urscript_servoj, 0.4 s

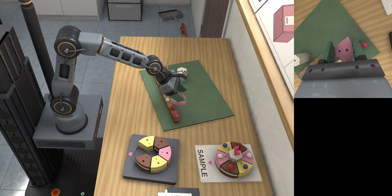R joints -3 8 109 -22 24 -146, 579 3 116, 66 -11 -74, -21 -98 -4, 46. Torso joints 283. Base. Camera 467 -886 1002, -3 70 -72, 100 4 0
servoj([-0.0608, 0.1341, 1.8962, -0.3816, 0.4187, -2.5536])
rq_move(129)
set_torso([0.283])
set_base([0.000, 0.000, 0.0000])

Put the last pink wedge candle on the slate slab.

servoj([0.0978, 0.0175, 1.9553, -0.6170, 0.7204, -2.0098])
rq_move(142)
set_base([0.000, 0.000, 0.0003])
